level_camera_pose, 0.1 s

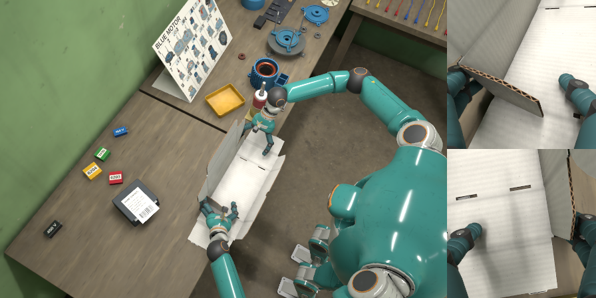R 176 1246 671, -27 90 -34, -82 -3 58, 97, tips 0 -57 145, 12 57 147, -12 57 147. L 45 1256 436, 3 48 87, 95 25 -17, 91, tips 0 55 146, 12 -53 147, -12 -55 147. Base. Camera 2086, 4 89 46, 100 -5 0
R544812418473590466418497558097t500500500i500500500m500500500 L511814359503548587595525483091t500500500i500500500m500500500 B500500500

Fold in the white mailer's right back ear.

R550811411473589464421500561093t500501500i500496500m500496500 L511819358500550587594529483096t500507499i500504500
